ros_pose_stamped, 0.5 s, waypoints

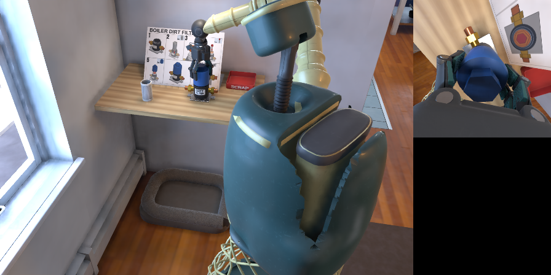R 752 -349 132, 0 0 -100, -14 -99 0, 78. Base. Camera -448 789 987, 57 -56 -60, -70 -71 0
pose: {position: {x: 0.7518, y: -0.3493, z: 0.1320}, orientation: {x: 0.997, y: -0.071, z: -0.001, w: 0.002}}
gripper: {position: 0.0776}
base: {forward: 0.0000, left: 0.0000, turn_left: 0.000}

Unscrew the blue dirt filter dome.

pose: {position: {x: 0.7534, y: -0.3490, z: 0.1328}, orientation: {x: 0.897, y: 0.443, z: 0.000, w: -0.001}}
gripper: {position: 0.0682}
